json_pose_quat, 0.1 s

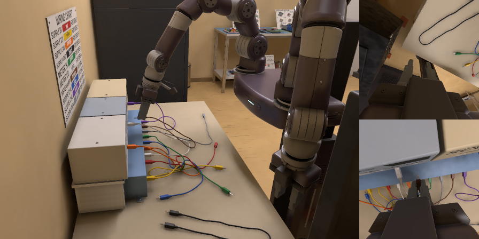R 524 -79 957, 29 -1 -96, -1 -100 0, 11. L 201 445 956, -10 -18 -98, 41 -90 12, 32. Base. Camera 551 933 1415, -15 -89 -43, -99 16 1
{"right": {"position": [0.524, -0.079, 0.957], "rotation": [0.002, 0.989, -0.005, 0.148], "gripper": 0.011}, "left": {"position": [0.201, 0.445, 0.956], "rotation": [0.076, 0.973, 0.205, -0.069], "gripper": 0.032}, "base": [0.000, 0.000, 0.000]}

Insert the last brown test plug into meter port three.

{"right": {"position": [0.532, -0.080, 0.956], "rotation": [0.001, 0.989, -0.005, 0.150], "gripper": 0.000}, "left": {"position": [0.200, 0.445, 0.956]}}
